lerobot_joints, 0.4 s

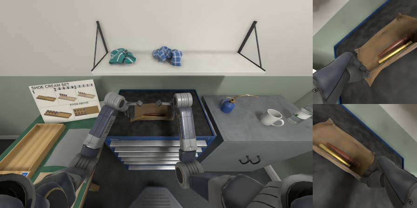R joints -29 33 19 94 -11 -95 4, 529 -83 1013, -13 5 -99, 99 5 -13, 0, tips 15 42 125, 17 53 126, 5 43 123, -13 47 122, -28 49 109. L joints 29 38 -45 96 21 -92 23, 531 156 1008, -13 -5 -99, -99 3 13, 0, tips 15 -44 125, 19 -52 126, 3 -50 127, -12 -47 122, -28 -49 109. Torso joints 687. Base. Head 0 46. Camera 115 1 1549, 70 0 -72, 0 -100 0
{"right_j1.pos": -28.6, "right_j2.pos": 33.2, "right_j3.pos": 18.7, "right_j4.pos": 93.8, "right_j5.pos": -11.2, "right_j6.pos": -95.1, "right_j7.pos": 4.2, "right_grip.pos": 0, "right_thumb_x.pos": 15.2, "right_thumb_y.pos": 41.6, "right_thumb_z.pos": 125.2, "right_index_x.pos": 16.7, "right_index_y.pos": 53.4, "right_index_z.pos": 126.2, "right_middle_x.pos": 4.9, "right_middle_y.pos": 42.9, "right_middle_z.pos": 123.4, "right_ring_x.pos": -12.9, "right_ring_y.pos": 47.1, "right_ring_z.pos": 121.7, "right_little_x.pos": -27.5, "right_little_y.pos": 49.1, "right_little_z.pos": 108.9, "left_j1.pos": 28.5, "left_j2.pos": 37.6, "left_j3.pos": -45.2, "left_j4.pos": 95.8, "left_j5.pos": 20.6, "left_j6.pos": -92.2, "left_j7.pos": 23.0, "left_grip.pos": 0, "left_thumb_x.pos": 15.1, "left_thumb_y.pos": -44.0, "left_thumb_z.pos": 125.3, "left_index_x.pos": 18.6, "left_index_y.pos": -52.1, "left_index_z.pos": 126.0, "left_middle_x.pos": 3.0, "left_middle_y.pos": -49.7, "left_middle_z.pos": 126.5, "left_ring_x.pos": -12.4, "left_ring_y.pos": -46.9, "left_ring_z.pos": 121.8, "left_little_x.pos": -27.9, "left_little_y.pos": -49.1, "left_little_z.pos": 109.2, "t1.pos": 686.7, "forward.pos": 0.0, "left.pos": 0.0, "turn_left.pos": 0.0, "pan.pos": 0.1, "tilt.pos": 45.7}

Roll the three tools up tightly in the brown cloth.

{"right_j1.pos": -28.5, "right_j2.pos": 33.9, "right_j3.pos": 18.6, "right_j4.pos": 92.9, "right_j5.pos": -11.5, "right_j6.pos": -95.3, "right_j7.pos": 4.4, "right_grip.pos": 0, "right_thumb_x.pos": 17.1, "right_thumb_y.pos": 66.6, "right_thumb_z.pos": 114.6, "right_index_x.pos": 19.3, "right_index_y.pos": 37.2, "right_index_z.pos": 120.5, "right_middle_x.pos": 4.6, "right_middle_y.pos": 40.9, "right_middle_z.pos": 122.0, "right_ring_x.pos": -12.8, "right_ring_y.pos": 47.3, "right_ring_z.pos": 121.7, "right_little_x.pos": -27.4, "right_little_y.pos": 49.6, "right_little_z.pos": 108.8, "left_j1.pos": 28.1, "left_j2.pos": 38.1, "left_j3.pos": -45.1, "left_j4.pos": 95.2, "left_j5.pos": 20.8, "left_j6.pos": -92.2, "left_j7.pos": 23.2, "left_grip.pos": 1, "left_thumb_x.pos": 17.4, "left_thumb_y.pos": -70.4, "left_thumb_z.pos": 114.4, "left_index_x.pos": 19.4, "left_index_y.pos": -36.6, "left_index_z.pos": 119.7, "left_middle_x.pos": 4.5, "left_middle_y.pos": -41.0, "left_middle_z.pos": 122.1, "left_ring_x.pos": -12.4, "left_ring_y.pos": -47.6, "left_ring_z.pos": 121.7, "left_little_x.pos": -27.7, "left_little_y.pos": -49.3, "left_little_z.pos": 109.2, "t1.pos": 686.7, "forward.pos": -0.1, "left.pos": 0.0, "turn_left.pos": 0.0, "pan.pos": 0.2, "tilt.pos": 45.7}
